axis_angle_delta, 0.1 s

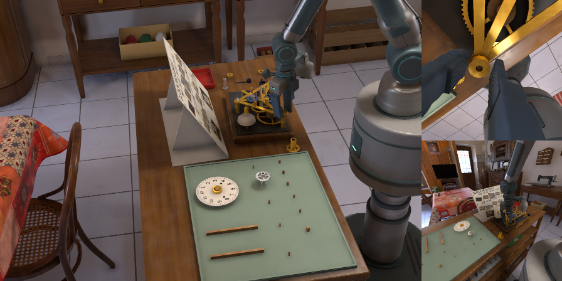R 399 -36 103, -7 -7 -99, -70 -71 11, 31. Base. Camera 555 1607 1242, 5 -79 -61, -100 -3 -5

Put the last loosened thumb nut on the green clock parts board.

position: -0.3 0.5 0.0; rotation: 0.00 0.00 -1.00 27.0
